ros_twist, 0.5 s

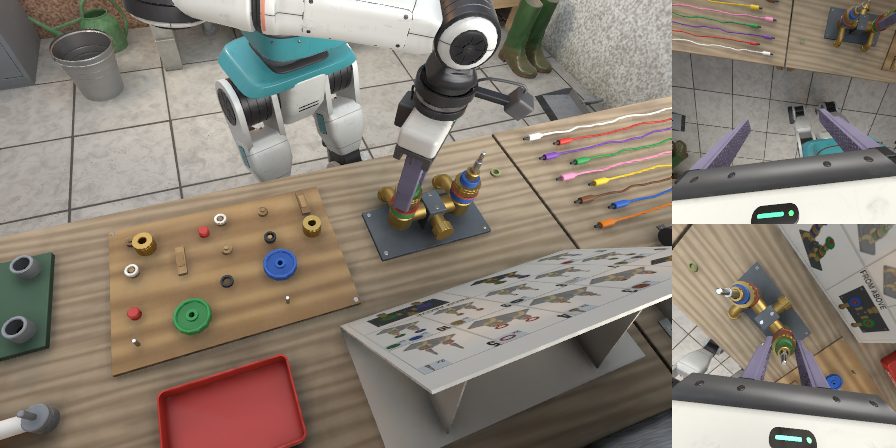R 536 -126 958, 0 0 -100, 45 -89 0, 42. L 341 228 1179, 0 0 -100, 0 -100 0, 128. Base. Camera 771 -459 1429, -43 36 -83, 57 82 6

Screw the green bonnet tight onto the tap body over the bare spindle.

right_twist: {linear: {x: -0.001, y: 0.000, z: -0.019}, angular: {x: 0.00, y: -0.01, z: -0.78}}
right_gripper: {position: 0.032}
left_twist: {linear: {x: 0.000, y: 0.000, z: 0.000}, angular: {x: 0.00, y: 0.00, z: 0.00}}
left_gripper: {position: 0.128}
cmd_vel: {linear: {x: 0.000, y: 0.000}, angular: {z: 0.000}}
